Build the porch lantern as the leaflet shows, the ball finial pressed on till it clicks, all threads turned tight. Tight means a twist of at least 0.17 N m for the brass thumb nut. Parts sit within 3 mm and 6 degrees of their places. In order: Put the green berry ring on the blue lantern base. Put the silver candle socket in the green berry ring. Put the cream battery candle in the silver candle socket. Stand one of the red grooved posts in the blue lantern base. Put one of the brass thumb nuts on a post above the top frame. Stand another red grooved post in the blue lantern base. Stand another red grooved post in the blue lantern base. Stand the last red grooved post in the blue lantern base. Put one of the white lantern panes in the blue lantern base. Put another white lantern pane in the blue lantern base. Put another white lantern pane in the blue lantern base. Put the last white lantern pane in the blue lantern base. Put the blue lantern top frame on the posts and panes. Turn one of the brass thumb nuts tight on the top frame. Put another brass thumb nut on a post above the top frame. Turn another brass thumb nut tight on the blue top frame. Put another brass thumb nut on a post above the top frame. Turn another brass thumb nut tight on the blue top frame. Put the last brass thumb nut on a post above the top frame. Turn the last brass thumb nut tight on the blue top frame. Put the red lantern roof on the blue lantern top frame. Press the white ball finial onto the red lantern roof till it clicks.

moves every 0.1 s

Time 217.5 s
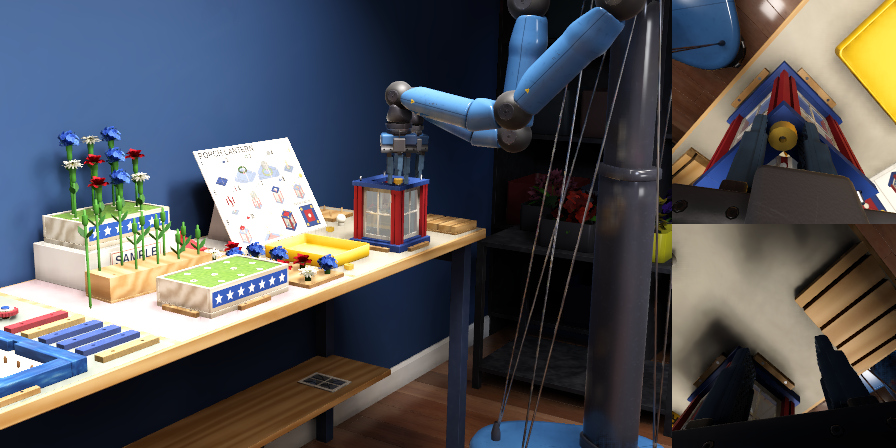C512 R554603926495600503594504534055e626565887 L543595856500600500400500491031e611542814

L500500500500443500500
L500500500500446500469
L500500500500467500500
L500500500500489500500
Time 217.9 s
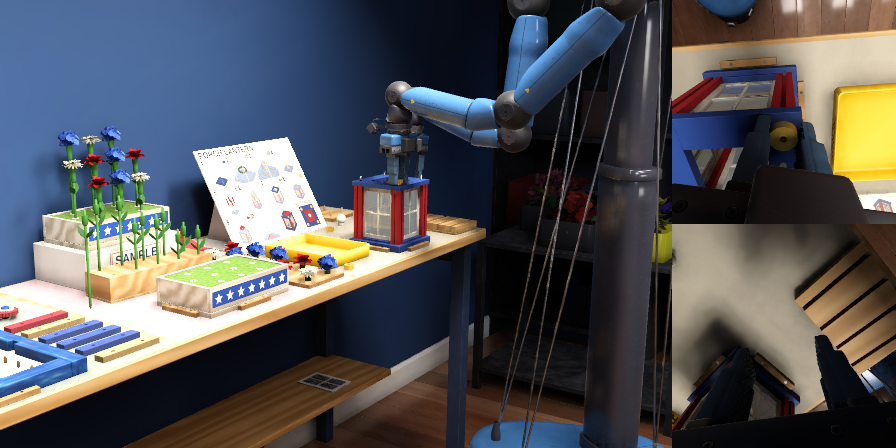C512 R555603926495600503594504534055e626565887 L543595856500600500424500435024e611542814

hold
L500499500500504500500
L500500500500524500500
L500500500500546500500
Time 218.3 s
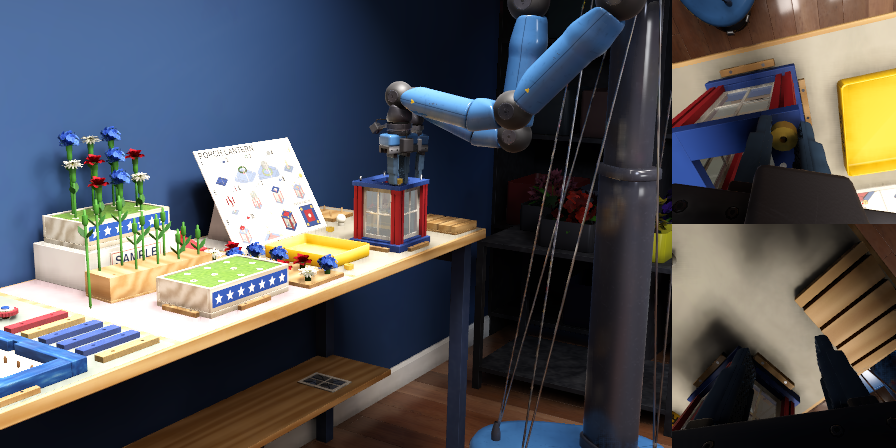C512 R555603926495600503594504534055e626565887 L543595856500600500415500447023e611542814

L500500500500555500500
L500500500500557500500
L500500500500558500500
L500500500500557500500
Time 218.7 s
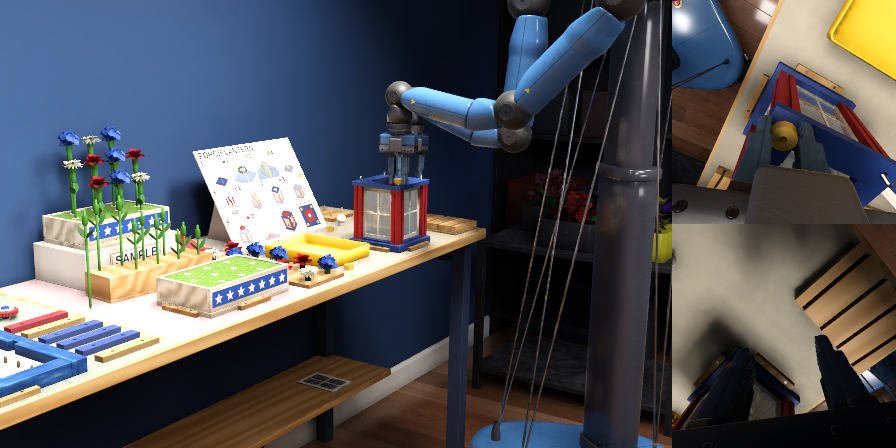C512 R555603926495600503594504534055e626565887 L543595856500600500408500540023e611542814

L500500500500557500500
L500500500500557500500
L500500500500557500500
L500500500500557500500
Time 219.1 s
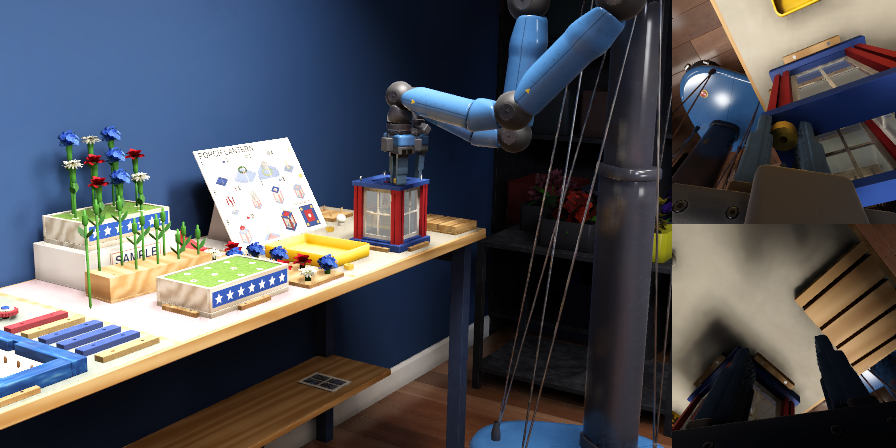C512 R555603926495600503594504534055e626565887 L543595856500600500471500596023e611542814

L500500500500557500500
L500500500500557499500
L500500500500558499500
L500500500500558500500
